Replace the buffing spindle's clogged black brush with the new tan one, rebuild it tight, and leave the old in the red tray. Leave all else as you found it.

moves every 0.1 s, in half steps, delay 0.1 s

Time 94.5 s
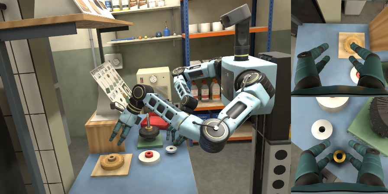C517 R525645515454584470444499583043t519471631i519529631m481523629r481477629e550578605 L461604459443582503505500600051t519534631i519466631m481466631r481534631e549590416

Rm500504502r500496501
Rm500505502r500495502
Rm500505501
Rm500503501r500497501
R503498501 L499500503
R503482501 L490500515501504502500
R500458500r500499500 L478500531499506503500
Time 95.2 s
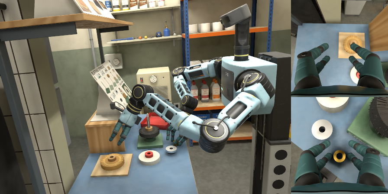C517 R525645515454584471444499583043t519471631i519529631m481529631r481471631e550578605 L461604459443582503505500600051t519534631i519466631m481466631r481534631e549589416

R500424500 L461500557500510504500
R498394501 L445500574499512507500
R495376503e500428512 L442502581500514509500
R490366506500502500500e501422511 L446510576500514509500
R482364508498504501500e507422512 L455534562502512508500e482508554
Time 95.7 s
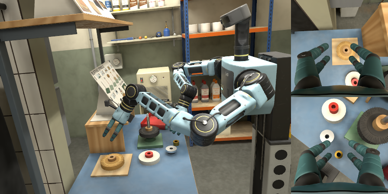C517 R524627516454584470445499583043t519471631i519529631m481529631r481471631e550569607 L452604471441580507512500599051t519534631i519466631m481466631r481534631e543588425

R469366510499506503500t500496500i500504500m500504500r500496500 L466560549502508508500
R452374518497510504500 L477588536501506506500
R433384524497514504500m500504500 L487600521
R415408532496518505500r500498500 L495592512
R398432539497522506500 L498574505
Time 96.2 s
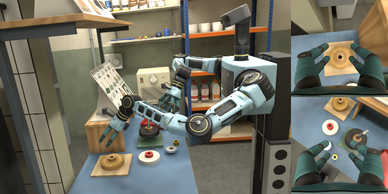C517 R515602519451582472450499587050t519467631i519533631m481533631r481467631e552556610 L445618479438578511517500599051t519534631i519466631m481466631r481534631e542591433

R387462543495524507500 L501554502
R385486544496524509500 L503536501
R406508537497520506500 L503522501
R433522528498514505500
R463526516498508505500
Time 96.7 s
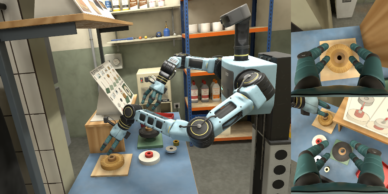C517 R494596527444580478463500593050t519467631i519533631m481533631r481467631e552555610 L445627480438578511517500598051t519534631i519466631m481466631r481534631e543595433

R484528509
R495520503
hold
hold
hold
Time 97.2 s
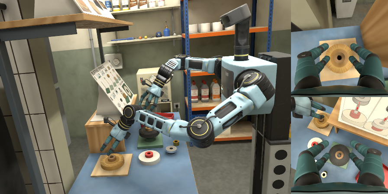C517 R490600529442579479466500594050t519467631i519533631m481533631r481467631e552557610 L445627480438578511517500598051t519534631i519466631m481466631r481534631e543595433

hold
R502524499
R502550499e497516499 L502504499
R502582499e495528496 L499516498e503506505
R502602499e494536494 L499530498
R503608501 L500542500
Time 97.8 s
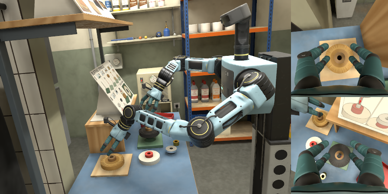C517 R490606528442579479466500594050t519467631i519533631m481533631r481467631e552559610 L445628480438578511517500598051t519534631i519466631m481466631r481534631e543595434

R503598501500500500500 L500544500
R504580500 L502540499
R504558500 L503534501
R504536500
L503514501
